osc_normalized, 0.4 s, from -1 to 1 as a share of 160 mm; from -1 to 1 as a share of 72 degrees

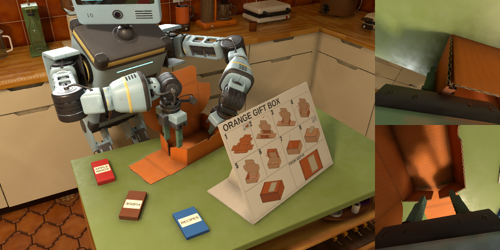R 518 -84 83, 1 1 -100, 100 4 1, 57. L 489 133 22, -51 1 -86, 6 -100 -5, 13. Base. Camera 1363 -688 762, -67 53 -51, 63 77 -2

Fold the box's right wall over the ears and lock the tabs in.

[0.000, 0.000, 0.000, 0.000, 0.000, 0.000, -0.04, 0.019, -0.049, 0.121, -0.059, -0.066, 0.004, 0.56, 0.000, 0.000, 0.000]
